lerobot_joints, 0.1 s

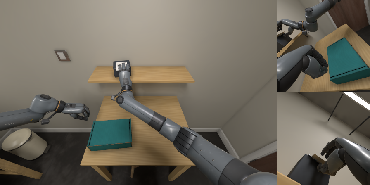R joints 47 4 -48 68 86 52 -65, 739 108 1177, 99 15 -3, 3 0 100, 31, tips 17 23 124, 26 70 124, 6 71 124, -15 69 121. L joints 52 90 -90 89 -16 46 70, 503 330 975, 6 -16 -99, -33 93 -17, 0, tips 16 -41 122, 24 -52 124, 6 -52 124, -13 -52 121. Torso joints 759. Base. Head 0 42. Camera 134 0 1521, 74 0 -67, 0 -100 0
{"right_j1.pos": 47.4, "right_j2.pos": 3.9, "right_j3.pos": -47.8, "right_j4.pos": 68.5, "right_j5.pos": 86.2, "right_j6.pos": 52.4, "right_j7.pos": -65.4, "right_grip.pos": 32, "right_thumb_x.pos": 16.8, "right_thumb_y.pos": 23.4, "right_thumb_z.pos": 123.5, "right_index_x.pos": 25.7, "right_index_y.pos": 70.4, "right_index_z.pos": 124.4, "right_middle_x.pos": 5.6, "right_middle_y.pos": 70.7, "right_middle_z.pos": 124.1, "right_ring_x.pos": -14.5, "right_ring_y.pos": 68.7, "right_ring_z.pos": 121.2, "left_j1.pos": 52.1, "left_j2.pos": 90.2, "left_j3.pos": -89.9, "left_j4.pos": 89.4, "left_j5.pos": -16.5, "left_j6.pos": 46.0, "left_j7.pos": 70.4, "left_grip.pos": 0, "left_thumb_x.pos": 16.0, "left_thumb_y.pos": -41.0, "left_thumb_z.pos": 122.3, "left_index_x.pos": 23.9, "left_index_y.pos": -52.0, "left_index_z.pos": 124.4, "left_middle_x.pos": 5.6, "left_middle_y.pos": -52.1, "left_middle_z.pos": 123.8, "left_ring_x.pos": -13.0, "left_ring_y.pos": -51.8, "left_ring_z.pos": 120.8, "t1.pos": 759.2, "forward.pos": 0.0, "left.pos": 0.0, "turn_left.pos": 0.0, "pan.pos": 0.0, "tilt.pos": 42.0}

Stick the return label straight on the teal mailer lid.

{"right_j1.pos": 47.7, "right_j2.pos": 3.8, "right_j3.pos": -47.7, "right_j4.pos": 67.9, "right_j5.pos": 86.1, "right_j6.pos": 52.3, "right_j7.pos": -65.0, "right_grip.pos": 26, "right_thumb_x.pos": 16.8, "right_thumb_y.pos": 26.3, "right_thumb_z.pos": 123.5, "right_index_x.pos": 25.8, "right_index_y.pos": 67.5, "right_index_z.pos": 124.4, "right_middle_x.pos": 5.6, "right_middle_y.pos": 67.9, "right_middle_z.pos": 124.1, "right_ring_x.pos": -14.8, "right_ring_y.pos": 67.2, "right_ring_z.pos": 121.2, "left_j1.pos": 52.0, "left_j2.pos": 90.3, "left_j3.pos": -89.9, "left_j4.pos": 89.4, "left_j5.pos": -16.5, "left_j6.pos": 46.0, "left_j7.pos": 70.4, "left_grip.pos": 0, "left_thumb_x.pos": 16.6, "left_thumb_y.pos": -42.8, "left_thumb_z.pos": 121.6, "left_index_x.pos": 23.8, "left_index_y.pos": -50.4, "left_index_z.pos": 123.8, "left_middle_x.pos": 5.6, "left_middle_y.pos": -52.2, "left_middle_z.pos": 123.8, "left_ring_x.pos": -13.0, "left_ring_y.pos": -51.7, "left_ring_z.pos": 120.5, "t1.pos": 759.2, "forward.pos": 0.0, "left.pos": 0.0, "turn_left.pos": 0.0, "pan.pos": -0.1, "tilt.pos": 42.0}
